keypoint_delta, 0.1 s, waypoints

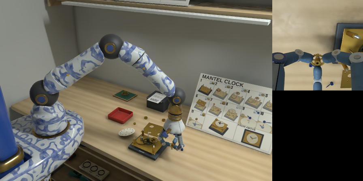R 163 706 845, 0 100 -2, -46 2 89, 22, tips 0 -19 132, 17 10 131, -16 9 131. Base. Camera 766, 0 45 89, 100 0 0

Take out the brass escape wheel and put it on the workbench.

R508542495495499512509499486t500502499i497498499m501499499
